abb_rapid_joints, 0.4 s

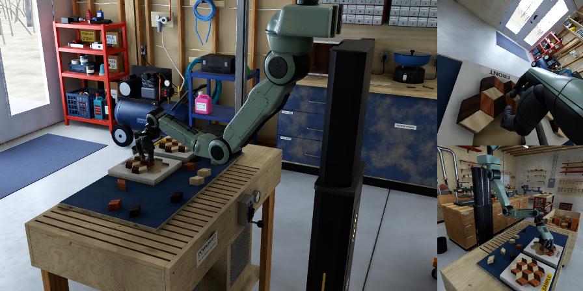R joints 12 29 77 -15 -72 18, 744 -178 58, -4 -6 -100, 86 -51 0, 13, tips 22 33 129, 23 77 131, 8 54 76, -14 51 67. Torso joints 750. Base. Camera -304 1361 827, 39 -85 -36, -91 -41 0
MoveAbsJ [11.8,29.3,77.0,-15.5,-72.4,17.9], vmax, fine, tool0;
g_MoveTo 13.4;
Set_thumb [22.5,33.3,129.3];
Set_index [23.3,77.1,131.1];
Set_middle [8.0,54.4,76.0];
Set_ring [-13.7,51.5,67.2];
Set_torso [750.3];
Set_base [0.0,0.0,0.0];

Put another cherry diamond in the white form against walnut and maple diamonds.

MoveAbsJ [11.8,29.3,76.6,-15.5,-72.1,18.0], vmax, fine, tool0;
g_MoveTo 12.9;
Set_thumb [23.0,32.8,129.3];
Set_middle [8.1,54.0,76.2];
Set_ring [-13.7,51.5,67.1];
Set_base [0.1,0.0,0.0];
